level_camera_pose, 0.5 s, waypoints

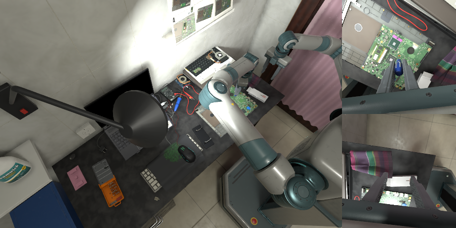R 545 983 786, 0 100 0, 64 0 -77, 60. L 347 1016 686, 0 100 0, 21 0 98, 19. Base. Camera 1131, -5 88 47, 100 5 0
R636746446500600500564500423060 L587754422500600500521500598019 B500500500

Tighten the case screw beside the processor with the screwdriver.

L587755422500600500535500594000
